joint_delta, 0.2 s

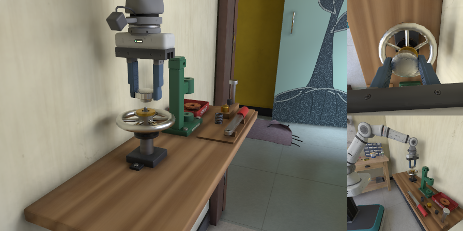R joints 0 37 73 1 70 66, 693 3 158, 0 2 -100, 92 40 1, 43. Torso joints 426. Camera 214 382 314, 68 -66 -32, -69 -72 0

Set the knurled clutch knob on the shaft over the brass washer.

R502512493496491434491
